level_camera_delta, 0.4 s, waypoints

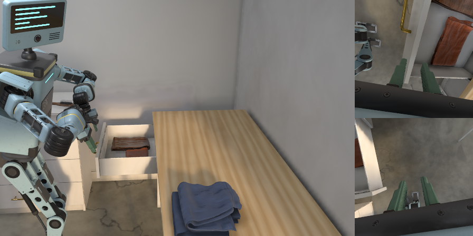R -408 826 1576, 40 92 3, 10 -2 -99, 30. L -491 875 1904, 24 97 3, 96 -25 11, 30. Base. Camera 1772, 1 38 92, 100 -1 0

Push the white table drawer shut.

R500500501500500500500 L500500501500500500500 B474465500
